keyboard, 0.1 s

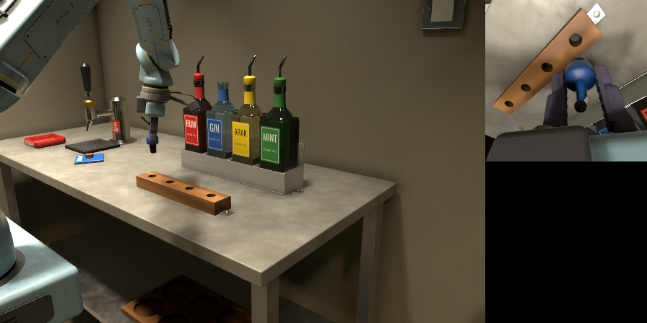R -218 211 942, -13 99 -4, -27 0 96, 27. Base. Camera 343, 0 28 96, 100 1 0

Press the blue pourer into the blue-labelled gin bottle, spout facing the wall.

> d2 r13 w1 e8 x10
